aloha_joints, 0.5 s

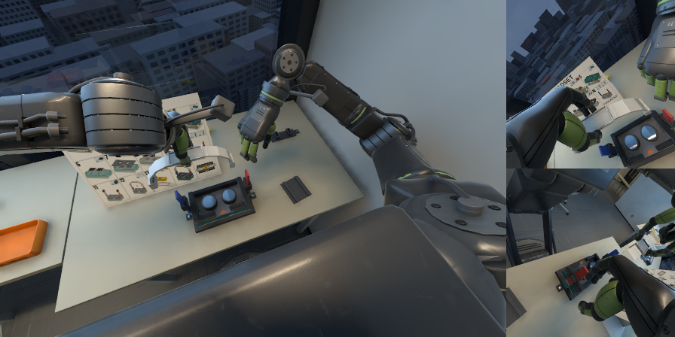R joints 53 41 -43 106 103 -99 -60, 377 -147 212, 1 0 -100, -49 87 0, 41, tips 14 19 125, 24 75 126, 7 75 125, -10 40 66, -21 39 60. L joints 98 24 -82 132 66 -104 102, 369 34 294, 1 1 -100, -100 1 -1, 32, tips 15 -23 124, 24 -70 125, 6 -70 125, -10 -42 56, -22 -42 51. Torso joints 447. Base. Head -20 58. Camera 88 -24 621, 50 -18 -85, -34 -94 0
[1.706, 0.427, -1.433, 2.304, 1.154, -1.814, 1.777, 0.33, 0.015, -0.023, 0.124, 0.024, -0.070, 0.125, 0.006, -0.070, 0.125, -0.010, -0.042, 0.056, -0.022, -0.042, 0.051, 0.929, 0.723, -0.749, 1.858, 1.791, -1.729, -1.044, 0.43, 0.014, 0.019, 0.125, 0.024, 0.075, 0.126, 0.007, 0.075, 0.125, -0.010, 0.040, 0.066, -0.021, 0.039, 0.060, 0.447, 0.000, 0.000, 0.000, -0.347, 1.010]

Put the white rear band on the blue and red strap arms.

[1.855, 0.275, -1.611, 2.316, 1.215, -1.702, 2.013, 0.18, 0.016, -0.034, 0.122, 0.023, -0.065, 0.124, 0.006, -0.065, 0.123, -0.010, -0.042, 0.056, -0.021, -0.041, 0.052, 0.929, 0.723, -0.749, 1.857, 1.791, -1.729, -1.045, 0.43, 0.015, 0.019, 0.125, 0.024, 0.075, 0.126, 0.006, 0.075, 0.125, -0.010, 0.041, 0.065, -0.021, 0.039, 0.060, 0.447, 0.000, 0.000, 0.000, -0.346, 1.010]
